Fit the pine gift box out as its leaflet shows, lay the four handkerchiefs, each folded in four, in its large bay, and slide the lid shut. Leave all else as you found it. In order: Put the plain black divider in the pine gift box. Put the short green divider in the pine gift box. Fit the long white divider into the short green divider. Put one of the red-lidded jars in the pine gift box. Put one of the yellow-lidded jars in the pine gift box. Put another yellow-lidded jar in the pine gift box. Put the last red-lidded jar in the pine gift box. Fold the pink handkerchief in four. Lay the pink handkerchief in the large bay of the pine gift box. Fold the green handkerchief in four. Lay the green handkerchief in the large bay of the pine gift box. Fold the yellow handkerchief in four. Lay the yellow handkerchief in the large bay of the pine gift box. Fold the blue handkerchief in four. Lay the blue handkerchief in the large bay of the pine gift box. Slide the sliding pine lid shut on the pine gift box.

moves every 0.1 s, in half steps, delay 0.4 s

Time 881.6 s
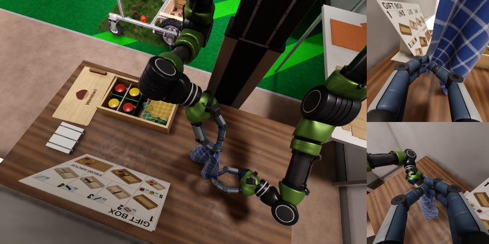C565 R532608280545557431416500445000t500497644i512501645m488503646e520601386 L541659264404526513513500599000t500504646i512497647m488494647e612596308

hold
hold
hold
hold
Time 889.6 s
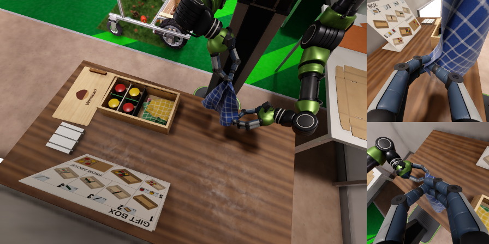C565 R548611342538569438408519465000t500497644i512501645m488503646e543601447 L568653321409541493501519598000t500504646i512498647m488494647e639601386

R483508500517520495500 L510482499486488486500
R483508500516522496500 L510482499486488486500
R484508498516522496500 L510482502488488484500
R484510498514522495500 L510482499488488484500
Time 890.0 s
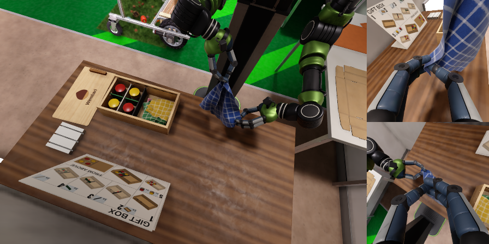C565 R545613343536574443407526476000t500497644i512501645m488503646e543601446 L570651320413547483496529596000t500504646i512498647m488494647e641601393

R485510495514522495500 L510482502488488484500
R485510495514522495500 L510480502486488486500
R485510495514522498500 L510480502486488486500
R485512495514520498500 L510480502486488486500
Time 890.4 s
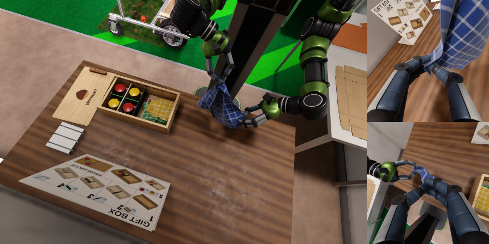C565 R542615342531578446405530490000t500497644i512501645m488503646e543601446 L571648319419553473493537593000t500504646i512498647m488494647e642602399

R485512495514520498500 L507480502485488484500
R483512494516522496500 L507482504486488483500
R485512493516522496500 L508482503488488484500
R486510494516522496500 L507482504488488484500
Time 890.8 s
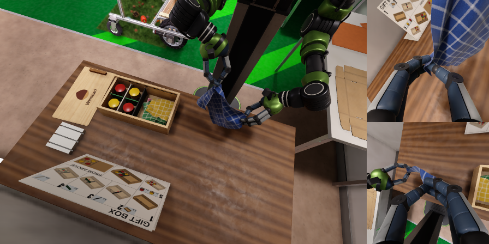C565 R539617341526582449406533505000t500497644i512501645m488503646e542601445 L573645319426557464490544589000t500504646i512498647m488494647e644601404

R486510494514522498500 L506482503488488484500
R487510493513522496500 L506480503488488484500
R487512493511522497500 L506480503490488484500
R487514493511524497500 L506480503492490486500
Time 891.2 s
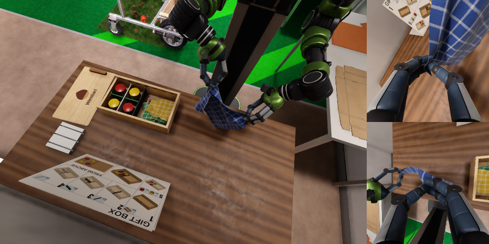C565 R536619340523586454408534519000t500497644i512501645m488503646e542601444 L574643319435561454489552585000t500504646i512498647m488495647e646601408

R489514494511524497500 L504480504495490486500
R490514493511524497500 L504480504495490486500
R490514493510524499500 L504480504496490484500
R492514491510524499500 L503480503495490483500
